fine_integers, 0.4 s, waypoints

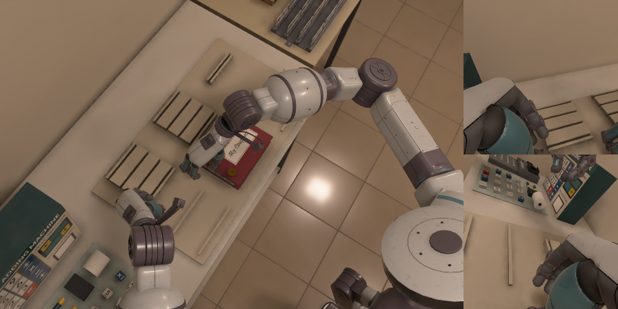R 741 50 73, -1 -1 -100, 38 93 -1, 33, tips 27 33 153, 33 86 155, 9 86 154. L 738 260 208, -2 -46 -89, -99 -14 9, 17, tips 21 -39 153, 30 -76 155, 6 -76 155. Base. Camera 413 493 1386, 20 -37 -91, -76 -64 9
74070,5040,7251,-6066,-30772,104,3271,2712,3301,15298,3337,8639,15493,931,8584,15418,73804,26033,20783,20879,-17648,4143,1659,2099,-3921,15316,2983,-7605,15460,561,-7633,15460,0,0,0

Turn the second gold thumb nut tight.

75778,5077,7154,-6042,-30804,48,3022,1796,3494,15194,3334,8646,15491,928,8553,15417,73858,26010,20747,20885,-17646,4113,1646,2110,-3879,15300,2979,-7601,15461,564,-7590,15463,19,-7,-6
